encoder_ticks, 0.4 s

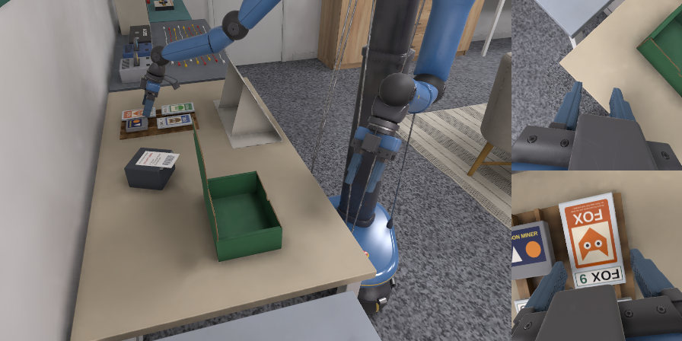R joints 58 39 37 11 -54 -27, 449 -735 846, 33 -23 -91, -58 -82 0, 94. L joints 3 -2 117 1 -85 -1, 519 232 972, 51 0 -86, 2 -100 0, 42. Torso joints 762. Base. Camera 1183 480 1492, -62 -53 -58, -64 76 -1
2706,2488,2465,2177,1437,1736,94,2078,2023,3384,2061,1085,2031,42,762,0,0,2048

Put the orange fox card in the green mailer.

2705,2512,2393,2184,1486,1723,94,2078,2023,3384,2060,1085,2031,42,762,0,0,2048
